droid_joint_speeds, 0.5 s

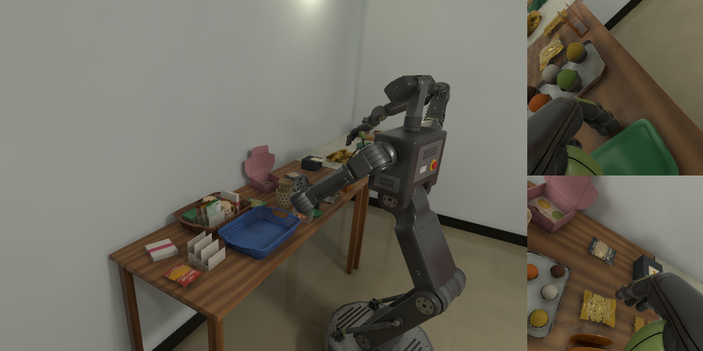R joints -21 127 21 128 79 -45 68, 433 -269 314, 0 0 -100, 100 0 0, 96, tips 15 -12 123, 21 106 124, 4 106 125, -13 107 122, -28 104 102. L joints 44 31 -66 87 73 -53 -37, 450 46 13, 1 -1 -100, -20 98 -2, 83, tips 15 3 124, 23 -94 125, 7 -96 125, -10 -40 66, -21 -39 59. Torso joints 464. Base. Camera -585 1319 830, 70 -62 -36, -66 -75 2

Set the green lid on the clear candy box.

[0.00, 0.00, 0.00, 0.00, 0.00, 0.00, 0.00, 0.00, 0.000, 0.000, 0.000, 0.000, 0.000, 0.000, 0.000, 0.000, 0.000, 0.000, 0.000, 0.000, 0.000, 0.000, 0.000, 0.00, 0.00, 0.00, 0.01, 0.00, 0.00, 0.00, 0.38, 0.000, -0.007, -0.001, 0.000, 0.007, 0.000, 0.000, 0.007, -0.001, 0.000, 0.000, 0.000, 0.000, 0.000, 0.000, 0.000, 0.000, 0.000, 0.000]
